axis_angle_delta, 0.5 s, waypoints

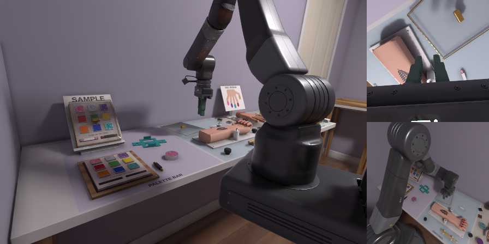R 467 -272 115, 0 0 -100, 78 -63 0, 20. Base. Camera 3 514 318, 56 -78 -27, -80 -59 5

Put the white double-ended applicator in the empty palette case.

position: 0.9 -16.2 -3.6; rotation: -0.01 0.00 1.00 20.3
base: 0.0 0.0 0.0
